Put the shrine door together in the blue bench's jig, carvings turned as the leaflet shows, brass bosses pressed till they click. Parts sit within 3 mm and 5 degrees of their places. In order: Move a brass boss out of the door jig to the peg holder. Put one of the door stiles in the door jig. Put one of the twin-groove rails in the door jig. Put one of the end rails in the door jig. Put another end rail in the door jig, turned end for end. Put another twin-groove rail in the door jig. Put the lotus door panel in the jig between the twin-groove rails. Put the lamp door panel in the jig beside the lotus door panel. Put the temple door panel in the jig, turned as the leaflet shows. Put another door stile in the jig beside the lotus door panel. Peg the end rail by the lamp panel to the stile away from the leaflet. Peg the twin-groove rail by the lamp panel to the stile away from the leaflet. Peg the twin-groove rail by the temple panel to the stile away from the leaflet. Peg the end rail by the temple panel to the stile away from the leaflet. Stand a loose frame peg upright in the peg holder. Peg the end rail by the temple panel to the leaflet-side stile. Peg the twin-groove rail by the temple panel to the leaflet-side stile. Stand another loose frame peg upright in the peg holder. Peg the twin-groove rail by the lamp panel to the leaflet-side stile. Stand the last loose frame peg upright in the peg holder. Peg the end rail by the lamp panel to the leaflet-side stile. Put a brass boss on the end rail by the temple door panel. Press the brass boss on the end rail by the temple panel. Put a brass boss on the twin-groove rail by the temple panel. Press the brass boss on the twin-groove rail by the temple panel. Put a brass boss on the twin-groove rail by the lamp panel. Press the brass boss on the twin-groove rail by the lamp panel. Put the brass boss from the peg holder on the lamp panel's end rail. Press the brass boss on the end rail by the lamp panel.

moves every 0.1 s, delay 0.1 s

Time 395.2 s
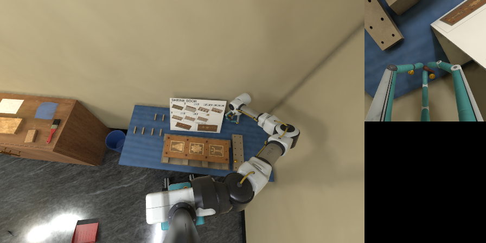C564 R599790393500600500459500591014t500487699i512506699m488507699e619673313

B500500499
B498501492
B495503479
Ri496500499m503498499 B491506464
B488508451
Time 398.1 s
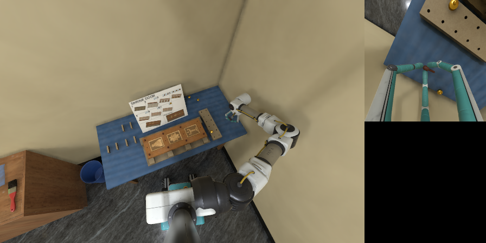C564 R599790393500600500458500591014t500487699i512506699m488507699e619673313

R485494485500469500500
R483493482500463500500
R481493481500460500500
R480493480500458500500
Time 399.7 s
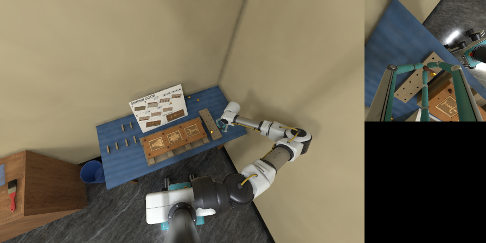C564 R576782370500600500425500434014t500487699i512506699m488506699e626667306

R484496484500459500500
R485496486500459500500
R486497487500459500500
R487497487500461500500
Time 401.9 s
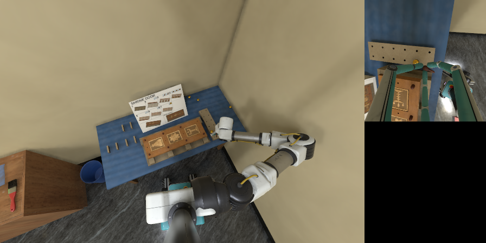C564 R566784360502596527496527404014t500487699i512505699m488506699e631670298

R497510492535499499500
R497511491536499499500
R497513492538499499500
R496515492540499499500
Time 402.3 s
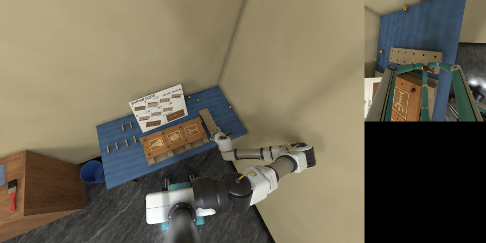C564 R566787361504578563497563422014t500487699i512505699m488506699e632679291

R496516492542499499500e479550504
R495515493542499499500
R495513494538498499500
R495510495531499499500
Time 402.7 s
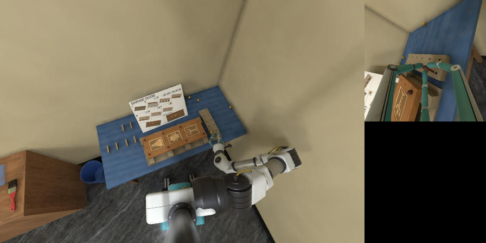C564 R566791361505540591498591460014t500487699i512505699m488506699e624697293

R497506496520499499500
R498502498
hold
hold
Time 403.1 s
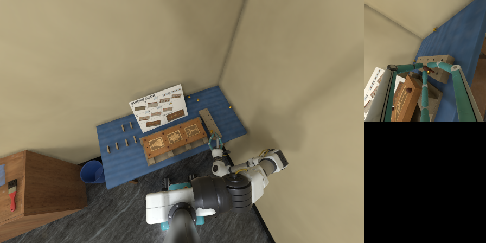C564 R565792360504524597499597476014t500487699i512505699m488506699e619705293

hold
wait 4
R499502499
R499505499
R498507499
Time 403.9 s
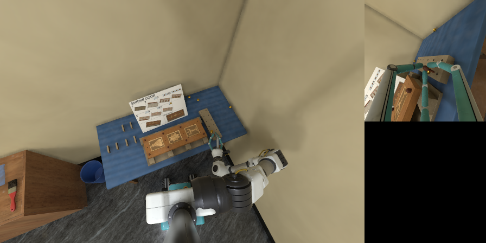C564 R565792361504524597499597476014t500487699i512505699m488506699e618706293

R498506498
R499505498
R499505498
R499505498
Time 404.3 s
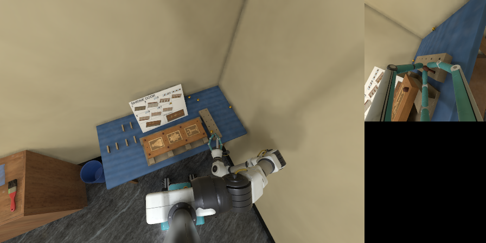C564 R565795360504524597499597476014t500487699i512505699m488506699e617707293

R499505498
R499504498
hold
hold
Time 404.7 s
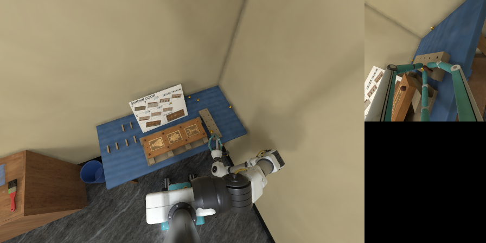C564 R565797360504524597499597476014t500487699i512505699m488506699e616708293

hold
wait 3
Rt500500501i498500499m502499499
Rt500501500i499500500m500500501
Rt500499500i501500500m499501500
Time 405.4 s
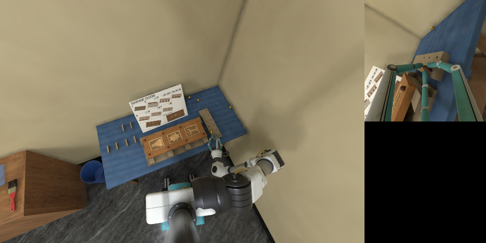C564 R565797360504524597499597476014t500487699i512506699m488506699e616708293

Rt500498499i502501500m499501500
Rt500497500i502501500m498501500
Rt500497500i502502500m497502500
Rt500495500i504503500m494504500
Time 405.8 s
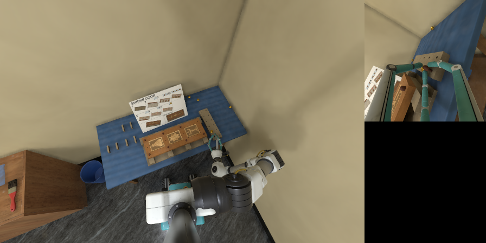C564 R565797360504524597499597476018t500484699i514506699m487507699e616708293

Rt500496500i504503500m493504500
Rt500497501m492504501
Ri501502500m492504501
R498498496
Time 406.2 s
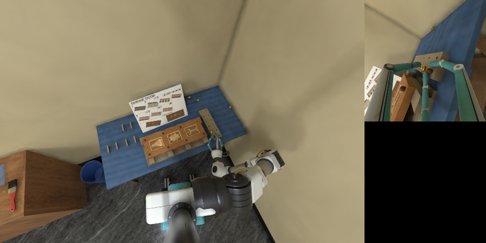C564 R565797360504524597499597476027t500479699i518510699m484509699e616708293

R497496492t500499500m492504501
R497494487
R497493484m493502502
R497493484m494500502
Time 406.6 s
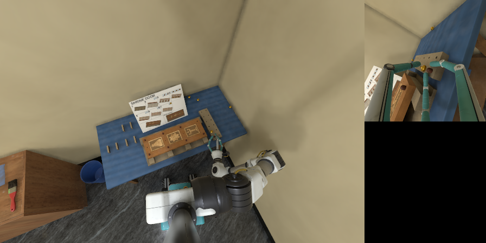C564 R565796358504524597500597476031t500478700i518511699m481513699e617708292

R497493485m496499501
R498494488
R499496492m501499500
Rm505498499e500498502
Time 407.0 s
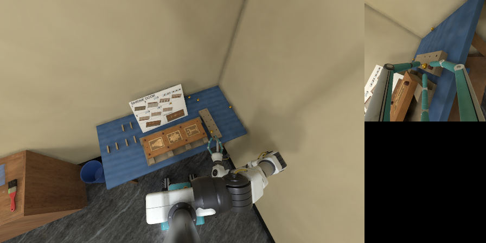C564 R565794353504524597499597476034t500478700i518511699m476512701e618708290

hold
hold
hold
Rm501500500
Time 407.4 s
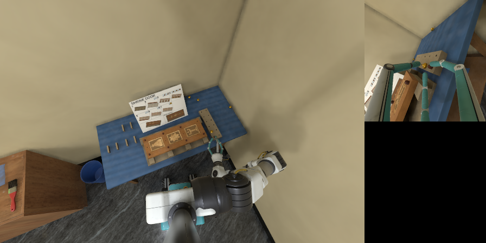C564 R565794353504524597499597476030t500478700i518511699m481511700e618708291

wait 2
R499489499
R499481500498500500500t500503500i498499500m503499500
R500477502491500501500t500505500i497498500m504498500
R501479506482500503500m504498500
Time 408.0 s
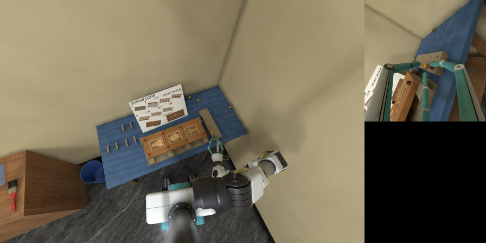C564 R565791353504526597499597474027t500480700i517510699m483510700e621704291

R502484508472499504500t500502499i498499500m503498499
R502488509466499505500t500504499i496498499m505497498
R501491509463499506500t500501500i499500500m501499500
R500493510462499506500t500503499i497498499m503498499
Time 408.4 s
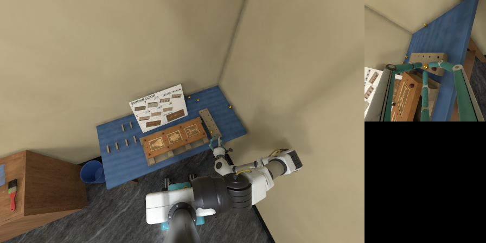C564 R566788355503551586496586449019t500484699i514509699m487507699e629691289

R500494511464499506500t500498501i501500501m498501501
R499495511465499506500
R500497510467499506500m497502501
R500498510468499505500e498477518
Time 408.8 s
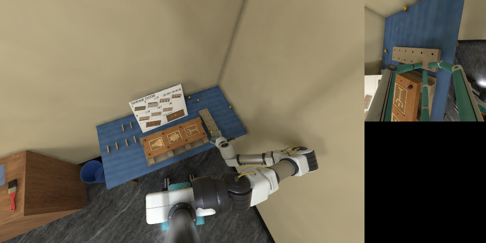C564 R566789358498585553492553415019t500484700i514508699m487507699e634674289

R500499509468499505500
R500499509468499505500
R500500508467500504500
R499503507472500504500e481497535
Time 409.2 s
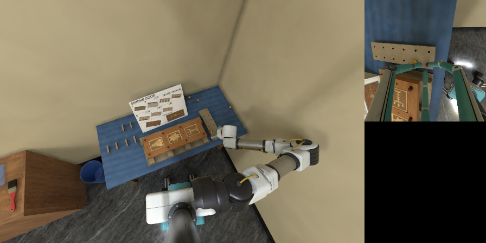C564 R567790359492598519491518402020t500484700i514508700m486508699e631668299

R497507506480500503500e482504529
R497507502488500502500e489506516
R498504500e494505508
hold
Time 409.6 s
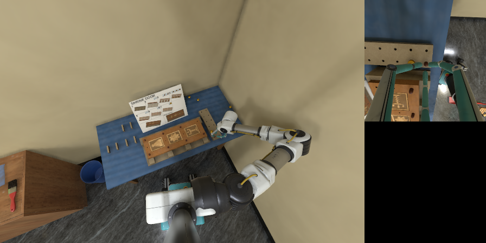C564 R566792359488599497491495401020t500484700i514508700m486508699e626669305

hold
hold
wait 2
R499506498
R498512497
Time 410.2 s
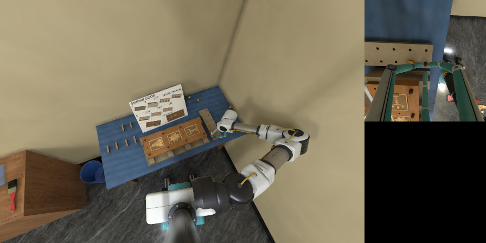C564 R566793360488599496491494401020t500484700i514508700m486508699e626670306

R497517497
R497516497
R498511498
hold
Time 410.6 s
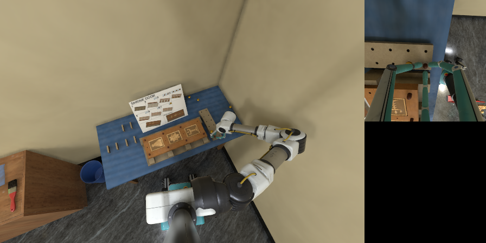C564 R565798359488599495491494401020t500484700i514508700m486508699e624672307

hold
Rt500503500i498499500m502499500
Rt500505500i496498500m504498500
Rt500505500
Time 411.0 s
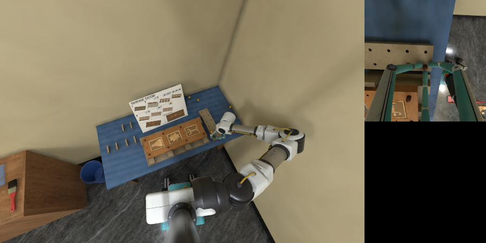C564 R565799359488599496491495401017t500485700i513508699m487508699e624673308

Rt500505500i496497500m504498500
Rt500502500i500499500m500499500
Rt500505498i494496498m506496498
Rt500510496i487493495m513492495
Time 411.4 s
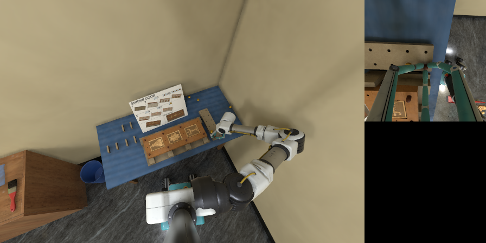C564 R565799359488599496491495401012t500489700i511507700m489507700e624673308

Rt500514494i482490492m518490492
Rt500513495
hold
hold
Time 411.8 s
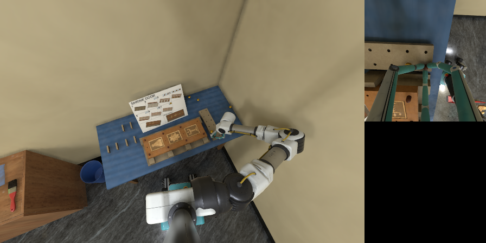C564 R565799359488599496491495401009t500491699i510506699m490506699e624673307

R499490498
R498480500
R493471507
R487466516
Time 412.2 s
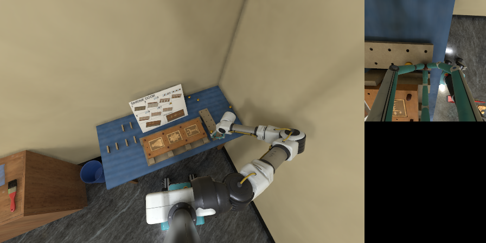C564 R565795359488599496491495401009t500491699i510506699m490506699e625671306

R478465526
R472464535
R467467539e477492531
R462471541
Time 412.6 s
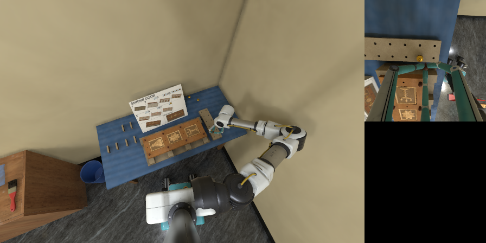C564 R558784369488599496491495401009t500491699i510506699m490506699e620668313

R457478539
R453485537
R451492534
R452498529
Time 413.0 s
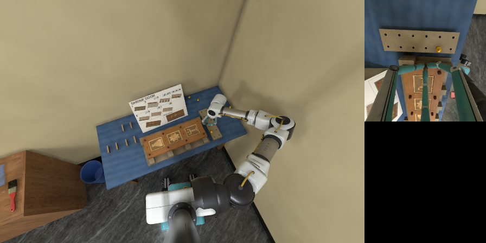C564 R544777382488599495491494401009t500491699i510506699m490506699e608668326

R461504522
R473508513
R486507506
hold
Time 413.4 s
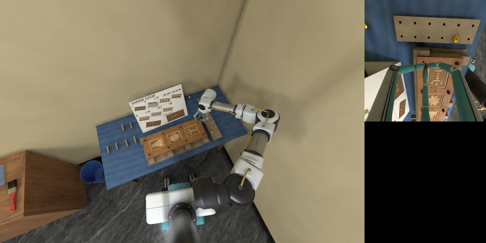C564 R532779389489599495491494401009t500491699i510506699m490506699e599671332

Rt500511496i483491493m518491492
hold
hold
hold
